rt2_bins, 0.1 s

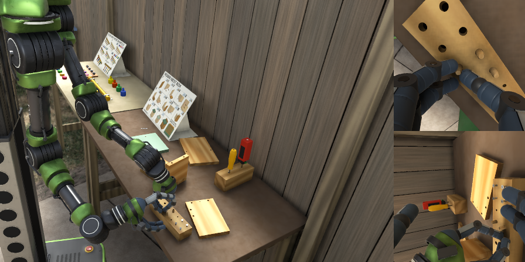R 448 -406 1012, 94 16 -31, -29 -15 -95, 96, tips 0 -57 145, 12 56 146, -12 56 147. L 468 -280 907, 0 0 -100, 93 -36 0, 0, tips 0 9 146, 12 -10 147, -12 -7 146. Base. Camera 257 -1195 1781, 28 83 -48, 96 -26 11

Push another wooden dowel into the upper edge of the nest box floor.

0 128 128 128 128 128 128 60 128 128 128 128 128 128 128 128 128 128 128 128 128 128 128 255 128 128 128 128 128 128 128 128 128 128 128 128
